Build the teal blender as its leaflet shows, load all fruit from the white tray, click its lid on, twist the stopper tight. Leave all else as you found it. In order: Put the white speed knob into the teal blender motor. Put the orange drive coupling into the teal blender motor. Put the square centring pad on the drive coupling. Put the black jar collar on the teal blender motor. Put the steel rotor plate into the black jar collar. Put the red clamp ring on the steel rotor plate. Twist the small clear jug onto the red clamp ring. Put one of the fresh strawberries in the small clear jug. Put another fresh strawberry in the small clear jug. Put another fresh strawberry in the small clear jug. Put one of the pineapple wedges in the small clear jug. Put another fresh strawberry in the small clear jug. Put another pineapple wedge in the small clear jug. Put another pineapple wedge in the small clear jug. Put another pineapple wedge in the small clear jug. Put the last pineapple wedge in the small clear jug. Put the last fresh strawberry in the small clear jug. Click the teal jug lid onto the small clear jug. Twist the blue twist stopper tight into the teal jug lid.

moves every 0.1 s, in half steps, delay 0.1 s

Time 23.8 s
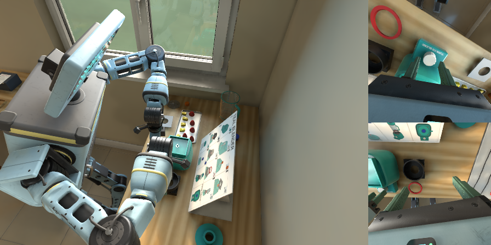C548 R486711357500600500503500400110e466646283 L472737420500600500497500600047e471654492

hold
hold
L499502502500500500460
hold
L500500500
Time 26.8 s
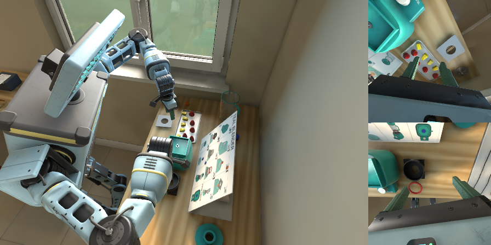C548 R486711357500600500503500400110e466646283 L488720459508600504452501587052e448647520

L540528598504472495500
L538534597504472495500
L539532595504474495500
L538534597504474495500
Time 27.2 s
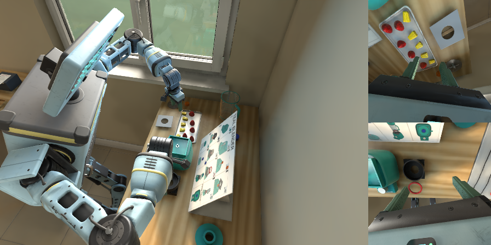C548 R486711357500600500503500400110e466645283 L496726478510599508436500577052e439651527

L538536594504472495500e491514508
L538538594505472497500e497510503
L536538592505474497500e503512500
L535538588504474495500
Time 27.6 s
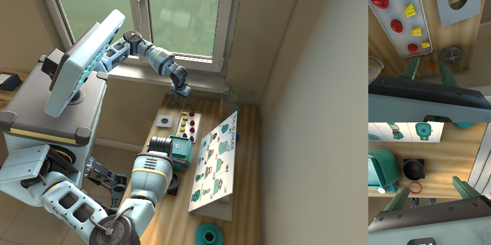C548 R486711357500600500503500400110e466646283 L505735501510599514420500560052e437654529

L531540580504476495500
L526530562504482498500
L518520540504488498500
L510510519503494497500
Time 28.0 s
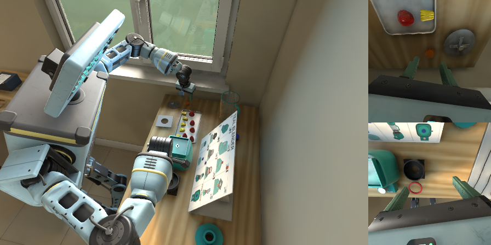C548 R486711357500600500503500400110e466646283 L511742517509598518411499546052e438658528

hold
hold
hold
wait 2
L498514496
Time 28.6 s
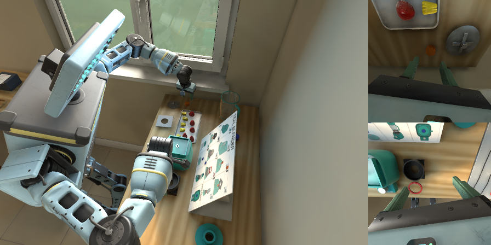C548 R486711357500600500503500400110e466646283 L511743519510598519411500545052e439659528

L498530493
L498544493
L500548494
L498540499e512510492
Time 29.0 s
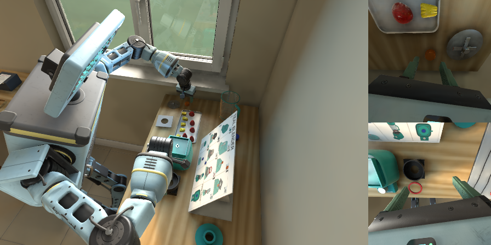C548 R486711357500600500503500400110e466646283 L511749518509598519411500545052e440661527

L500528500
L501514498
hold
hold
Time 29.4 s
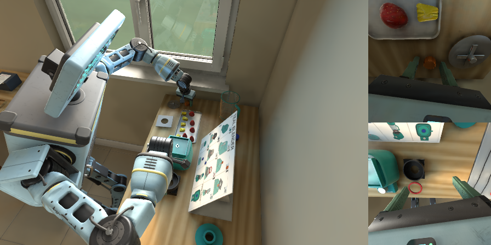C548 R486711357500600500503500400110e466646283 L511755517509598519411500545052e442663526

L499500502500500500463
hold
hold
hold
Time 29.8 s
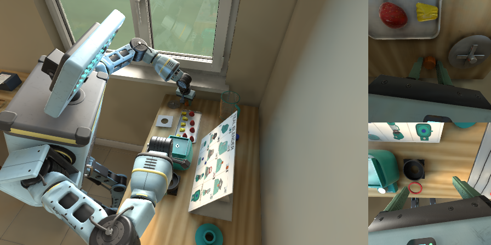C548 R486711357500600500503500400110e466646283 L511755518509598519411500545029e442663526

hold
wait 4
L501484498
L501464496500502500500
L499444486500508500500
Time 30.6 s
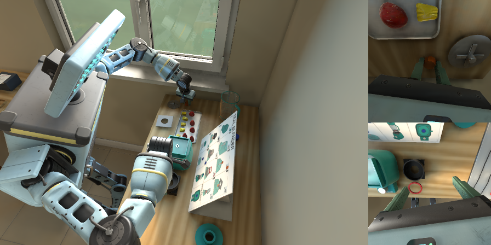C548 R486711357500600500503500400110e466646283 L511754517509598519411500545029e442663526

L495432472499514502500
L492430451499518502500
L491434431500518500500e497470500
L489444419502520501500e505468494
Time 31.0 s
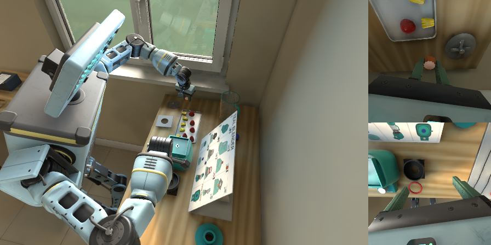C548 R486711357500600500503500400110e466646283 L510740511511598517415500553029e438658528

L488452410500520500500e517474486
L488460407499520502500e523482483
L486464403499520502500e526480480
L485470402500520500500e531478474
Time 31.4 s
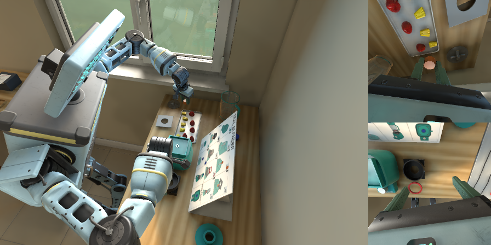C548 R486711357500600500503500400110e466646283 L508729492514598516424500565029e441652526

L486472400500520500500
L487478399499520502500
L486482400499520502500
L484482399500520500500e545480451
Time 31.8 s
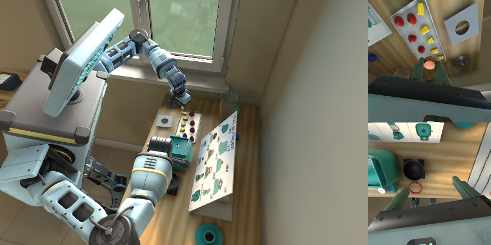C548 R486711357500600499503499400110e466646283 L505723470516598513435500576029e449648519

L484484399500520500500
L486486398500520500500
L484490396500520500500
L486494398499520502500e543490432
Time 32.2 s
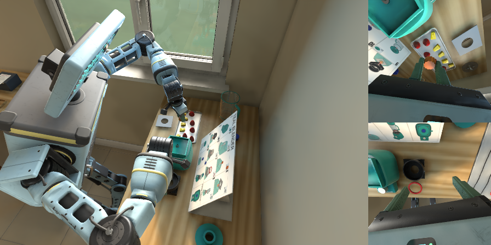C548 R486711357500600499503500400110e466646283 L502719448518598511448500585029e459645508

L486498398499520502500e541488425
L486502400498518499500
L486508409498518499500
L490512433500514500500
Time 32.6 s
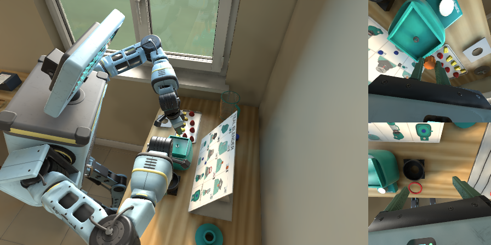C548 R486711357500600499503499400110e466646283 L499719425519598508461500592029e469643492

L493516457500510500500
L499510480
L498504496
hold
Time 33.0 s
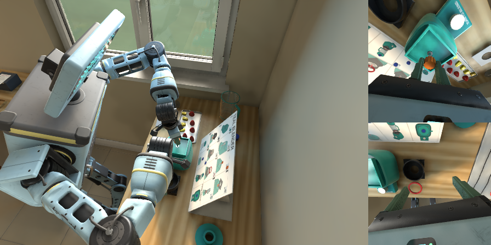C548 R486711357500600500503500400110e466646283 L497721415520598507468500595029e473645483

hold
hold
hold
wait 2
L501512498
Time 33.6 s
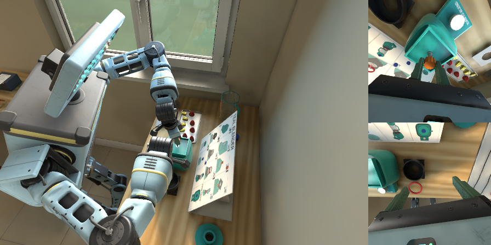C548 R486711357500600500503500400110e466646283 L497722415520598507468500595029e472645483

L503524497
L501524498
L501516498
L500514500e501502498
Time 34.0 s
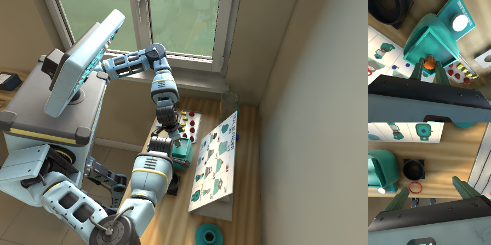C548 R486711357500600500503500400110e466646283 L498726415519598507468500595029e473648483

L500514500e501502498
L500510500e500502503
hold
hold
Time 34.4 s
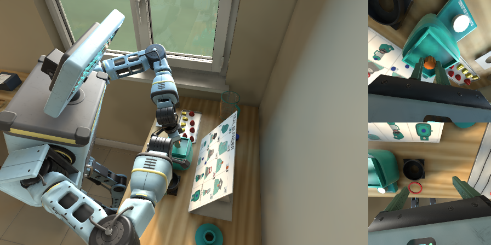C548 R486711357500600500503500400110e466646283 L497727415520598507468500595029e473648482

L500514500
L500522500
L500524500
L502528501
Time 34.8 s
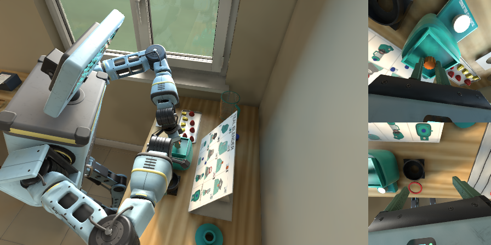C548 R486711357500600500503500400110e466646283 L497729415520598507468500595029e474649482

L500522500
L500522500
hold
hold
L500512500
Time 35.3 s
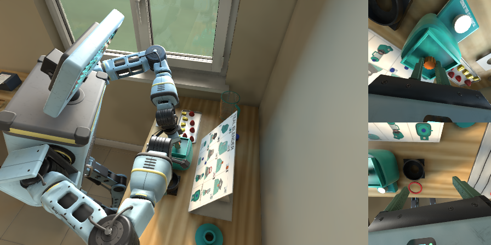C548 R486711357500600500503500400110e466646283 L497729415521598507468500595029e474650482

L500502500499502504515
L500500500
hold
hold
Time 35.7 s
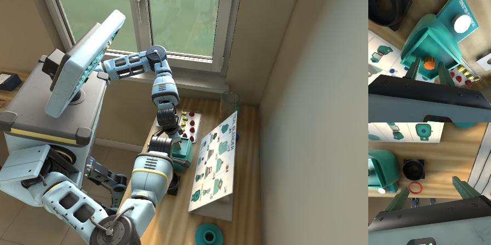C548 R487711357500600500503500400110e466646283 L497730415519598507469500595044e474650482

hold
hold
L499480502
L498462506500500500540
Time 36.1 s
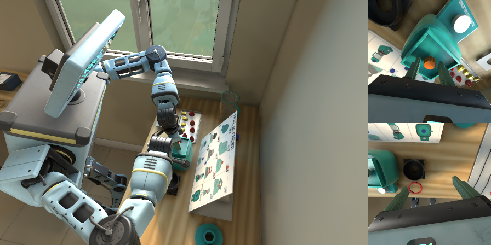C548 R486711357500600500503500400110e466646283 L497729415519598506469500595044e474650482

L493458523499504502540e485470527
L486466544499508504540
L479472570499512504540
L472484590499516507531
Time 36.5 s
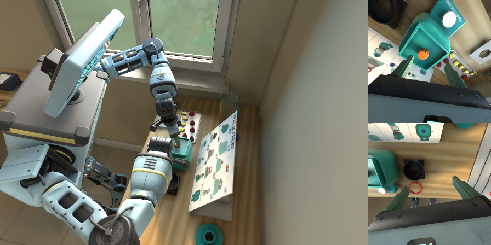C548 R486711356500600500503500400110e466646283 L495720421518598505473500596087e470644488

L473490598499516507500
L472498600499516507500e437504591
L470506599501516508500e431506589
L470512599501516508500e428514580
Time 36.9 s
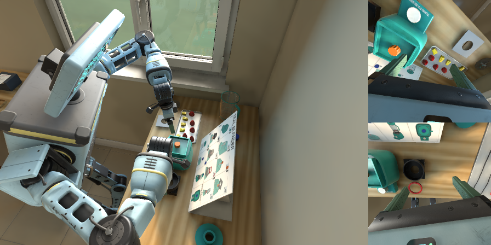C548 R486711357500600500503500400110e466646283 L489719440514599502484501599110e458644509

L470520599501516508500e426522570
L473528596501516508500e424526566
L473542593501516508500e427532556
L475554584501516508500e435534544
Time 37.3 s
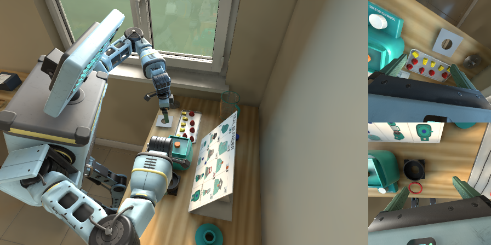C548 R486712357500600500503500400110e466646283 L482724464507600499498501600110e441649526

L481560568502516507500
L485574551503514508500
L491566529502510507500
L497542513500506503500
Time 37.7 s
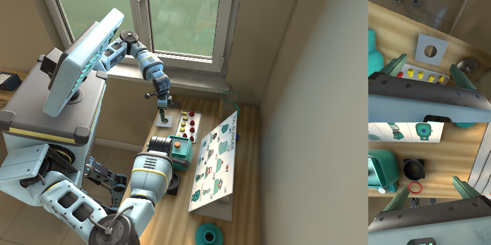C548 R486711357500600499503499400110e466646283 L477738477501600500509500600110e431656532

L499522504500504500500
hold
hold
hold
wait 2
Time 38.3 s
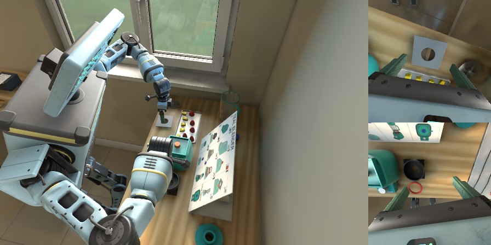C548 R486711357500600500503500400110e466646283 L477742478501600500512500599110e431658532

L498514496
L497528495
L497540495500498500500
L498544496e519510490
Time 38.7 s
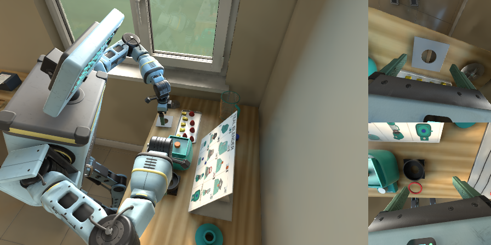C548 R486711357500600500503500400110e466646283 L477745477501600500512500599110e432659532

L500538497
L501524498500500500500
L498512499
hold
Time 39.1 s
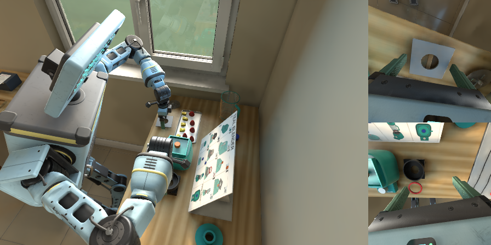C548 R486711357500600500503500400110e466646283 L477753477500600500511500599110e435661530

hold
L500500500500500500469
hold
hold
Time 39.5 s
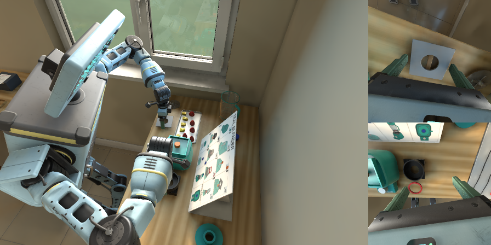C548 R486711357500600500503500400110e466646283 L476754477500600500511500599098e435662530

hold
hold
hold
L502482501
L503460500
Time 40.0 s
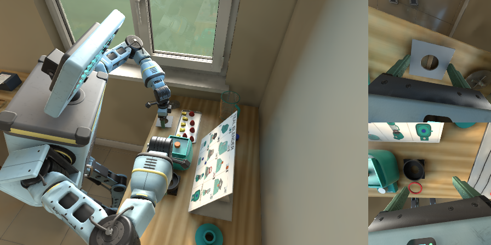C548 R486711357500600500503500400110e466646283 L476753477500600500511500599093e435662530

L502436494500502500500
L502420489
L507410474502502501500e503464497
L513410458502504501500e524458484
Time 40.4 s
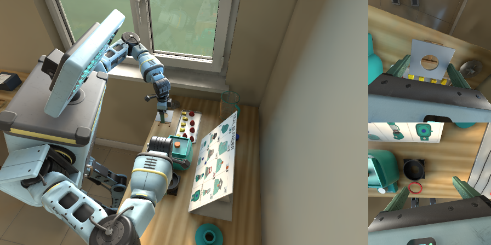C548 R486711357500600500503500400110e466646283 L477738475501600500512500599093e432658532

L518418439500504500500e542454470
L522434426499504502500
L529444414500504500500
L527466407500504503500
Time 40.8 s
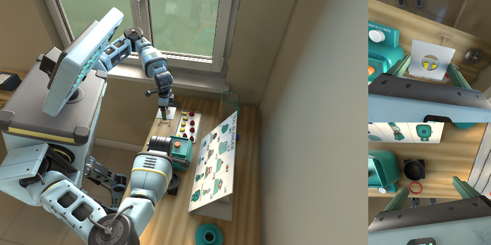C548 R486711357500600499503499400110e466645283 L482721461500600500515500599093e441648526

L533472401500504500500e574474427
L533484401498504499500e569478420
L531494400
L533498398498504499500
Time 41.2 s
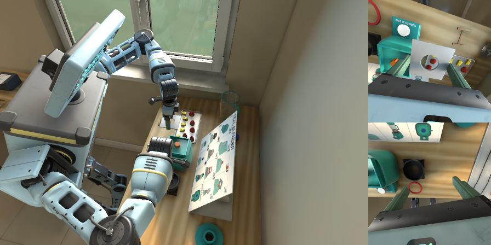C548 R486712357500600499503499400110e466646283 L488717443500600501517500598093e457643510

L530508401
L529512409498504499500e544504416
L522512429
L514510454
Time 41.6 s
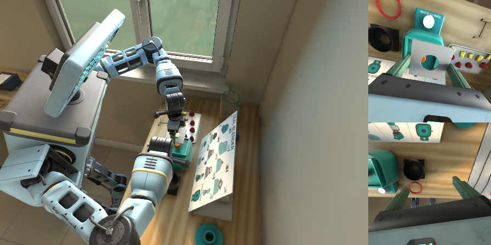C548 R487711357500600499503499400110e466646283 L496718419500600500520500598093e469644491

L508504478
L504500495500500500500
L500500500
hold
hold
